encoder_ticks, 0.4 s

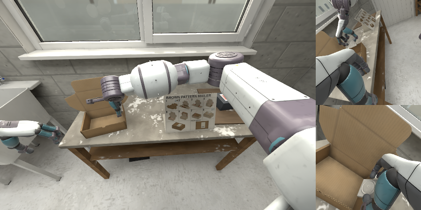R joints 115 33 -96 110 46 -81 88, 739 -6 889, -1 -1 -100, 100 -7 -1, 31, tips 23 22 137, 25 92 135, 9 56 79. L joints 103 72 -79 105 114 -64 -57, 639 333 905, 0 0 -100, -15 99 0, 70, tips 21 -13 153, 30 -104 155, 6 -104 155. Torso joints 405. Base. Head -24 43. Camera 223 -34 1361, 67 -30 -68, -41 -91 0
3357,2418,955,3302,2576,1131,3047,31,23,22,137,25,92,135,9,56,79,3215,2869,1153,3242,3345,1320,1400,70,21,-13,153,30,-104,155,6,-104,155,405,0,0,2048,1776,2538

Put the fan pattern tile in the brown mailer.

3352,2375,955,3269,2572,1118,3070,16,23,29,135,25,85,133,9,56,79,3215,2869,1154,3243,3345,1320,1399,70,21,-13,153,30,-104,155,6,-104,155,405,0,0,2048,1776,2538
